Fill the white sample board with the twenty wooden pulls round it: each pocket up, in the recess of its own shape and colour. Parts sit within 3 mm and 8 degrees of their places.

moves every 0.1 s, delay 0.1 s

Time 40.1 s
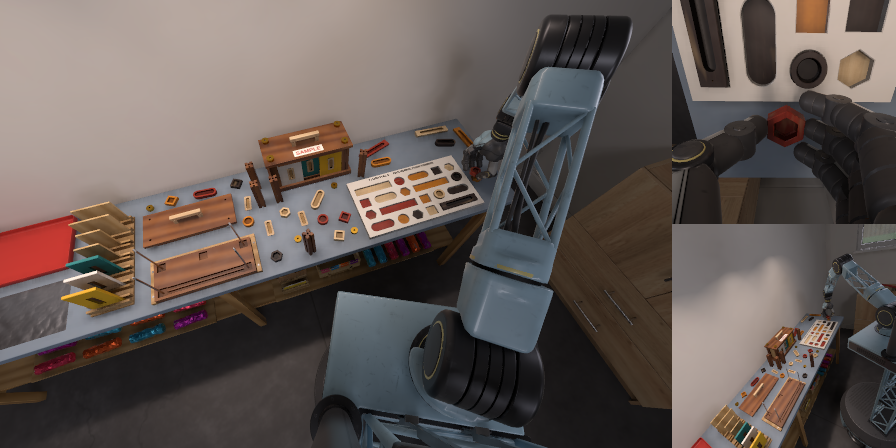C561 R633718432501600501468500595034t500472675i530523677m500529678r470523677e589567362

R432494481499480500500
R432496480499480500500
R433497477499480500500
R433499476499481501500
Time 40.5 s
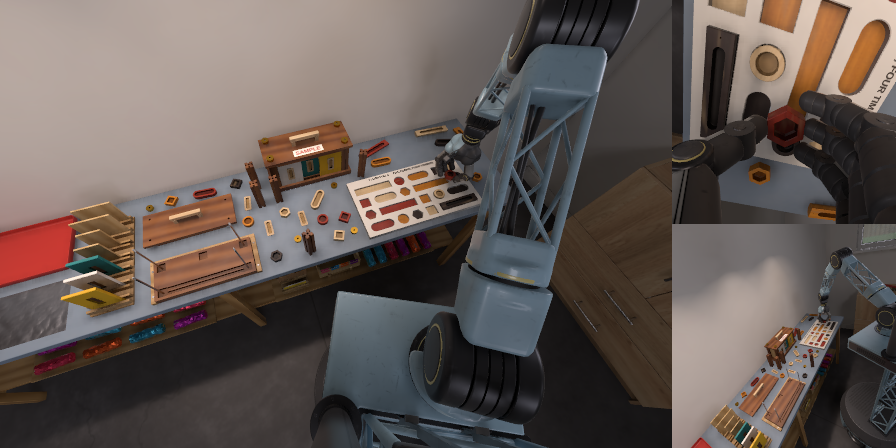C561 R606715424501600501443500582034t500472675i530523677m500529678r470522677e578555358

R433501475500480501500e470483492
R434502474500480501500e469485493
R435504472499481500500e469487494
R436505471499481500500e470489494
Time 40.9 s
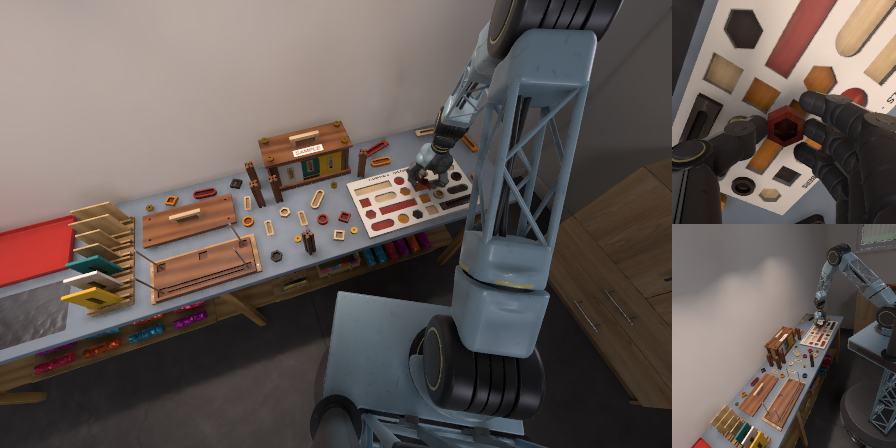C561 R579716414500600501423500563034t500472675i530523677m500529678r470522677e566547355

R436507469500481500500
R437507468500481500500
R439507468500481500500
R443508469499482501500
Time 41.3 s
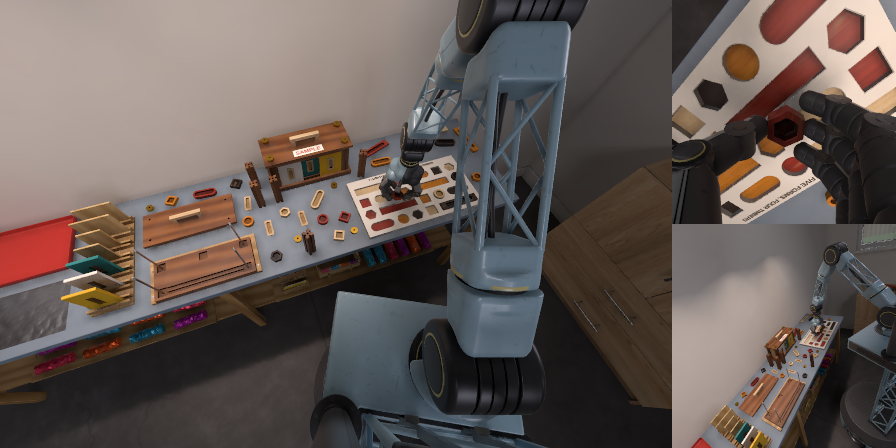C561 R554718402501600501409500541034t500472675i530523677m500529678r470522677e553544352

R454509473499485501500
R468509479499490500500
R482511488500494500500
R493513495
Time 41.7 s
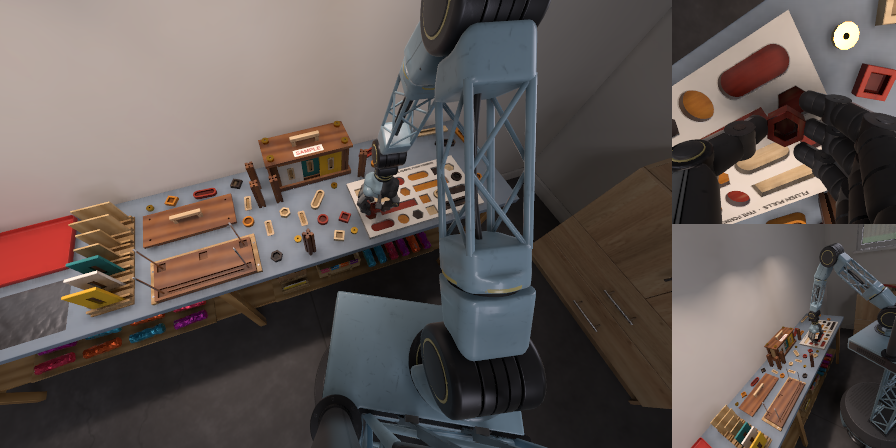C561 R535721391500600500402500521034t500472675i530523677m500529678r470522677e541544351

R500509499
hold
R500500500
R500500500
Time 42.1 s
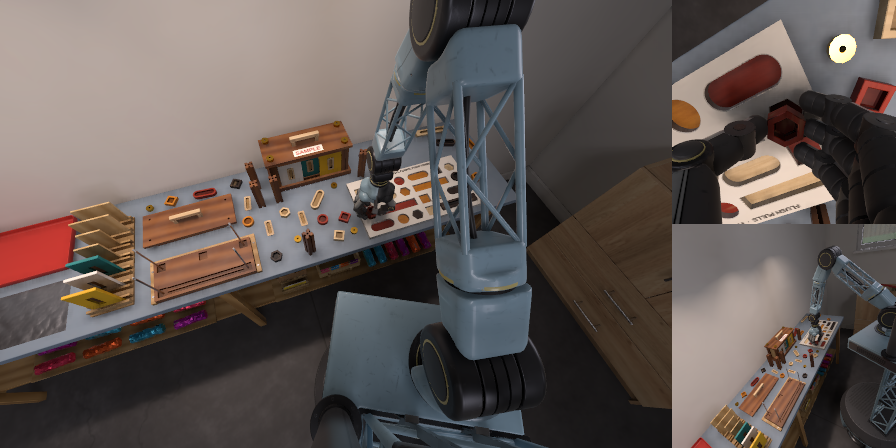C561 R533725389500600500402500519034t500472675i530523677m500529678r470522677e540546352

hold
R500501500
R500504499
R499507499500501500500
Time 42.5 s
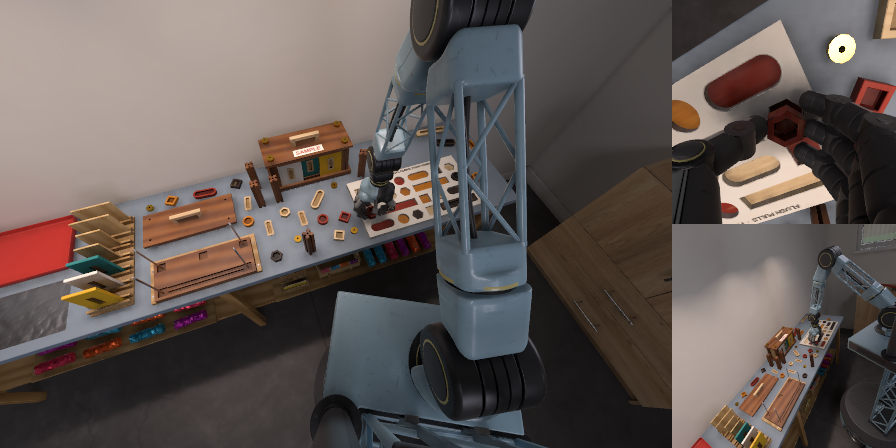C561 R533725389500600500402500519034t500472675i530523677m500529678r470522677e540546353

R500507499
R500504500
hold
R500500500
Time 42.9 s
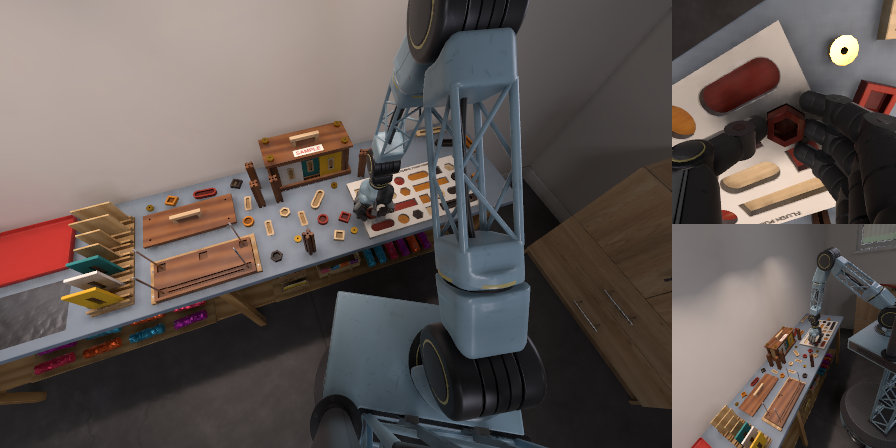C561 R533727389500600500402500519034t500472675i530523677m500529678r470522677e540548354

hold
hold
Rt500502500m500496499
R500500500499500500500t500501500m500499500
Rt500499500i500501500m500501500r500501500
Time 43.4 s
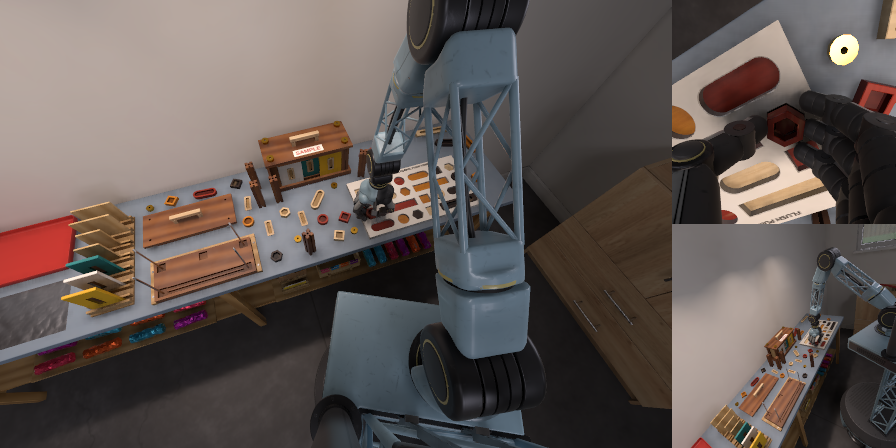C561 R533727389500600500402500520034t500472675i530523677m500529678r470522677e539548354

R500500500500500500500m500501500
Rt500499500i500502500m500501500r500502500
Rt500499500i500502500m500502500r500502500
Rt500495500i500506500m500505500r500506500
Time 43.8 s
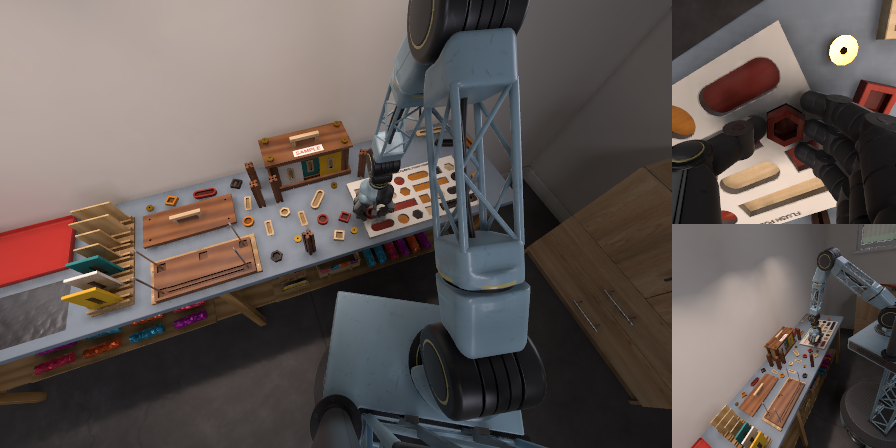C561 R533727389500600500402500520037t500470676i530524677m500531678r470524677e540548354

Rt500494500i500507501m500506500r500508501
Rt500495500
Rt500498500
Ri500502500m500502499r500502500
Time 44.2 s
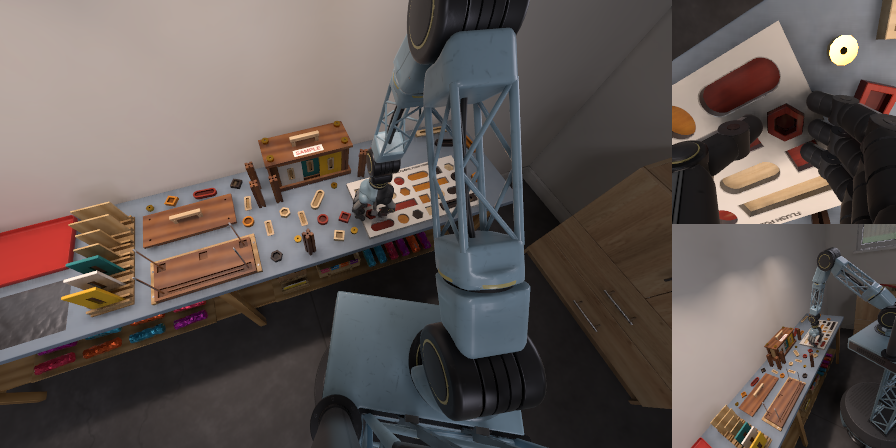C561 R533727389500600500402500520047t500465676i530531678m500536678r470531678e540548354

R500494500t500497500i500505500m500504499r500504500
R499484500m500502500r500504500
R490476500500499500500m500500501
R475474500500498501500m500497500
R458474502500497501500
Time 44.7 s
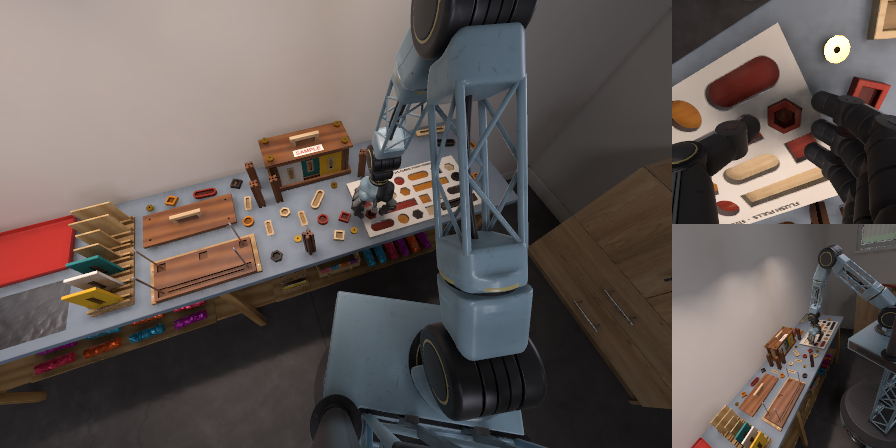C561 R532722389500600500402500519052t500463676i530535678m500538678r470535678e539544351

R446472504500496502500m500498500e473484479
R439469505500495502500e471485478
R436468506500495502500
R436468507500495502500
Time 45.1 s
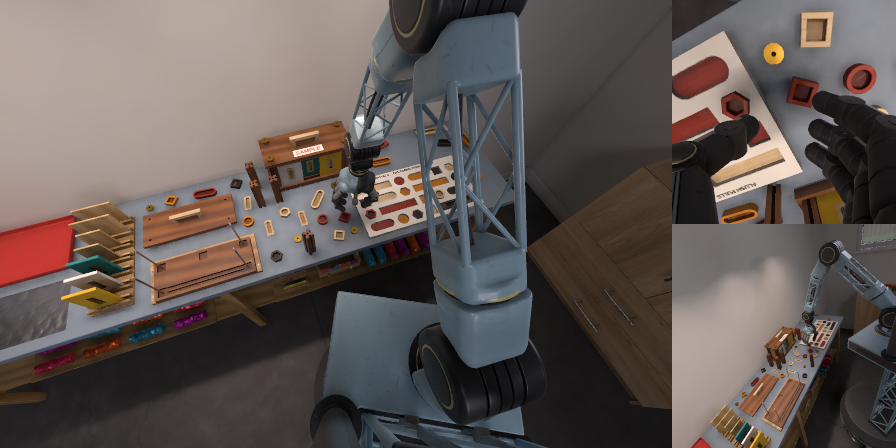C561 R512711390498600500401498514050t500463676i530536678m500536678r470535678e530537342

R437468508500494502500
R437468508500494502500
R437469508500494503500
R437469509500494503500
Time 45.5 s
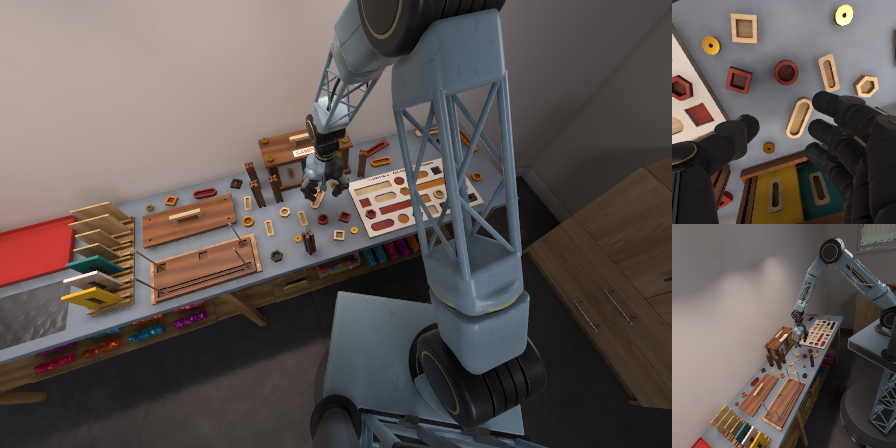C561 R487698393496600500400496506050t500462676i530536678m500536678r470535678e521534335

R437470511500494503500
R435473512500494503500e479506496
R434479513500493503500
R433483515500493503500
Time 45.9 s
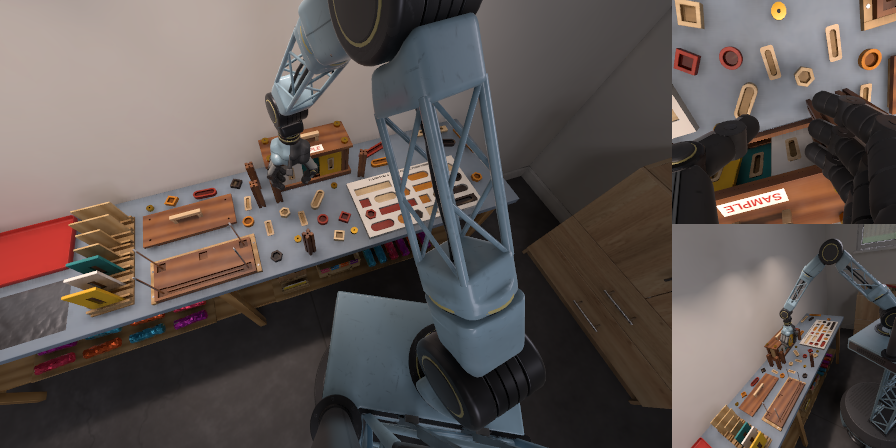C561 R461686397492600499400492498050t500462676i530536678m500536678r470535678e514534332

R433486517500493503500
R433488519500493504500
R433491520500492504500
R433495522500491504500
